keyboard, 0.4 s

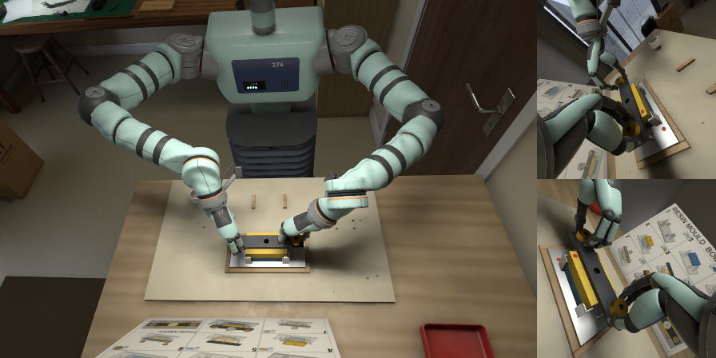R -129 708 337, 0 100 0, 38 0 -92, 27, tips 19 18 105, 20 58 105, 6 58 106. L 17 708 337, 0 100 0, 98 0 20, 21, tips 12 -21 104, 20 -55 105, 5 -55 105. Base. Camera 1683, -5 81 59, 100 7 0

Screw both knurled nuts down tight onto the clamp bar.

R> d1 q14 z3 thumb -4 0 -1 L> d1 s1 q14 z6 thumb 0 6 1 index 0 -6 1 middle 0 -5 1
